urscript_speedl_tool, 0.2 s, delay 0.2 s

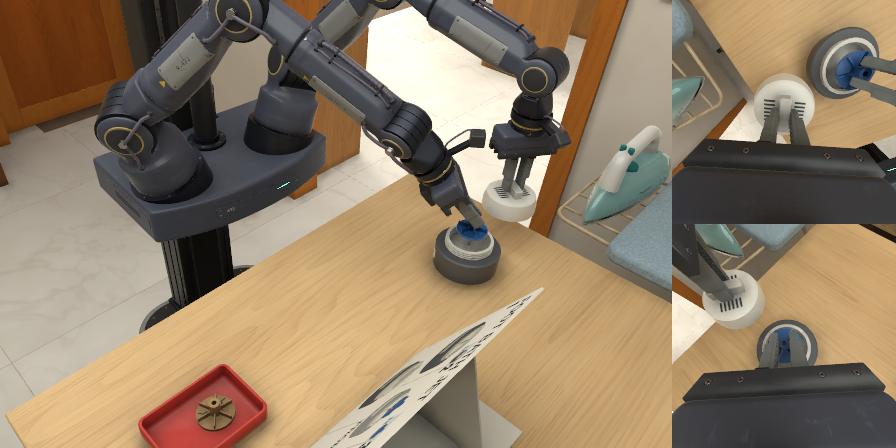R 267 636 814, 64 77 0, 1 0 -100, 15. L 352 621 897, 0 100 0, -98 0 -21, 15. Base. Camera 1591, 2 63 78, 100 -3 0

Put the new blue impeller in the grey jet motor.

speedl(in_tool([-0.015, 0.011, 0.020, 0.00, 0.00, 0.00]), a=5) # right
rq_move(254) # right
speedl(in_tool([0.000, 0.000, 0.000, 0.00, 0.00, 0.00]), a=5) # left
rq_move(255) # left
set_base([0.000, 0.000, 0.00])
